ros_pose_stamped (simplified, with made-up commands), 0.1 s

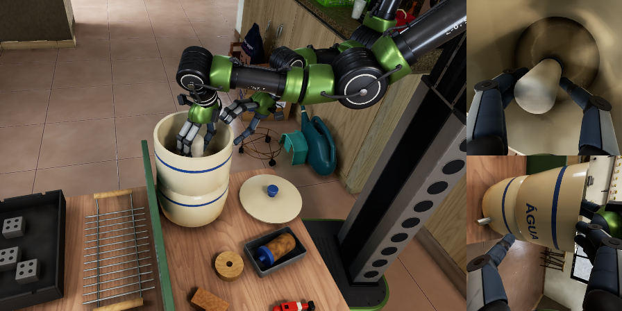R 547 58 245, 73 51 -45, 37 26 89, 96, tips 0 -57 146, 12 57 147, -12 56 147. L 650 133 230, 19 21 -96, -64 -71 -28, 47, tips 0 32 145, 12 -32 147, -12 -32 146. Base. Camera 640 788 806, -10 -74 -67, -99 5 10
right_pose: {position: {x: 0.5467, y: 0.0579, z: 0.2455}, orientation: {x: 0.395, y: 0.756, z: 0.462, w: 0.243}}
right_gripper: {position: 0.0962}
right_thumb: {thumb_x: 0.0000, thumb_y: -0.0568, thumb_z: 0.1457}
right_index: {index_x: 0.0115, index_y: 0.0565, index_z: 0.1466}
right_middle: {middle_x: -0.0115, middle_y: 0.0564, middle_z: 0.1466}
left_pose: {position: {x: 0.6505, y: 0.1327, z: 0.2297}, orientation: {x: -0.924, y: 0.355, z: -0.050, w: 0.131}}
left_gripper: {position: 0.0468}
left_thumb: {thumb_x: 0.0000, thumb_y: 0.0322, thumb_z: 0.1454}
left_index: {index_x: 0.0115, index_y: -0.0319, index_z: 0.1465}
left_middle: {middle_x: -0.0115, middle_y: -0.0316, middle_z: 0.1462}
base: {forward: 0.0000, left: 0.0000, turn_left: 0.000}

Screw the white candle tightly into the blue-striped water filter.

right_pose: {position: {x: 0.5440, y: 0.0560, z: 0.2301}, orientation: {x: 0.401, y: 0.767, z: 0.443, w: 0.233}}
right_gripper: {position: 0.0812}
right_thumb: {thumb_x: 0.0000, thumb_y: -0.0566, thumb_z: 0.1452}
right_index: {index_x: 0.0115, index_y: 0.0279, index_z: 0.1474}
right_middle: {middle_x: -0.0115, middle_y: 0.0295, middle_z: 0.1473}
left_pose: {position: {x: 0.6502, y: 0.1340, z: 0.2289}, orientation: {x: -0.767, y: 0.627, z: -0.085, w: 0.107}}
left_gripper: {position: 0.0321}
left_thumb: {thumb_x: 0.0000, thumb_y: 0.0297, thumb_z: 0.1452}
left_index: {index_x: 0.0115, index_y: -0.0288, index_z: 0.1465}
left_middle: {middle_x: -0.0115, middle_y: -0.0303, middle_z: 0.1456}
